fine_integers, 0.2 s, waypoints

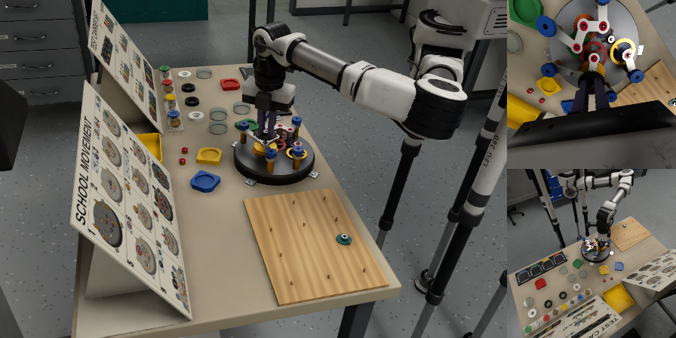R 646 -8 110, -1 -1 -100, -82 57 0, 12. Base. Camera 920 881 702, -21 -77 -61, -97 24 4
64595,-848,11008,14487,-27789,52,1215,0,0,0

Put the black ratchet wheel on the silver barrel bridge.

64595,-848,10008,14403,-27862,66,0,-2,13,2
